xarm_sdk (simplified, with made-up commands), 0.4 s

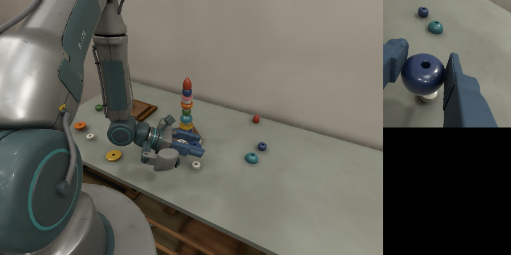R 469 -58 867, 46 -80 -39, -86 -50 1, 51. Base. Camera -17 -240 1352, 73 32 -60, 42 -90 4
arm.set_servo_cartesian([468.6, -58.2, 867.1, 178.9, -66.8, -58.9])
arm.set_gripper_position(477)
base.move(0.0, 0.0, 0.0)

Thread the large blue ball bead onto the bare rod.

arm.set_servo_cartesian([477.1, 31.9, 908.7, 179.3, -66.9, -57.0])
arm.set_gripper_position(386)
